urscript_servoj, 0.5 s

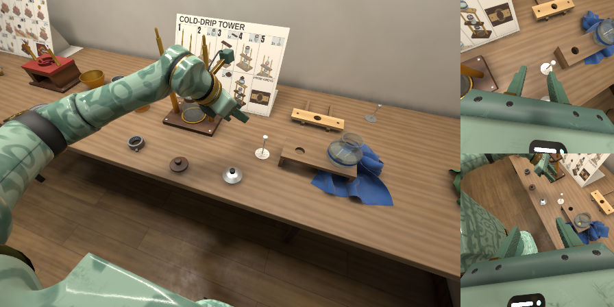R joints 88 67 -33 126 -86 99 -36, 360 -186 1230, 19 71 -68, 96 -26 -1, 69. L joints 64 46 -55 110 -143 79 -5, 570 155 967, 51 -40 -76, -62 -79 0, 40. Torso joints 300. Base. Camera 153 26 1330, 59 22 -78, 35 -94 0
servoj([1.5404, 1.1634, -0.5796, 2.1997, -1.5021, 1.7248, -0.6201]) # right
rq_move(96) # right
servoj([1.1113, 0.7986, -0.9516, 1.9198, -2.5032, 1.3714, -0.0958]) # left
rq_move(163) # left
set_torso([0.300])
set_base([0.000, 0.000, 0.0000])

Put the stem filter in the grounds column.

servoj([1.5397, 1.1636, -0.5790, 2.2001, -1.5012, 1.7239, -0.6198]) # right
servoj([1.0584, 0.6318, -1.0296, 1.7915, -2.5538, 1.2618, -0.1377]) # left
set_base([0.000, 0.000, -0.0001])
